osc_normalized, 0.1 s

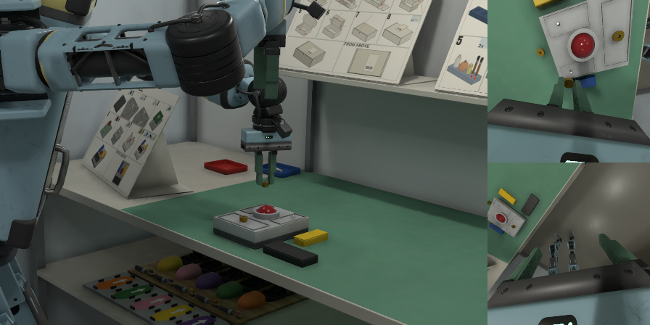R 445 -168 1172, 0 0 -100, 0 -100 0, 110. L 526 265 891, 0 1 -100, -99 -11 -1, 17. Base. Camera 214 -1504 1362, 14 96 -23, 99 -14 2

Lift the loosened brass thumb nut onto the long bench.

[0.000, 0.000, 0.000, 0.000, 0.000, 0.000, -1.00, 0.031, 0.021, -0.007, 0.003, 0.006, -0.324, 0.78, 0.000, 0.000, 0.000]
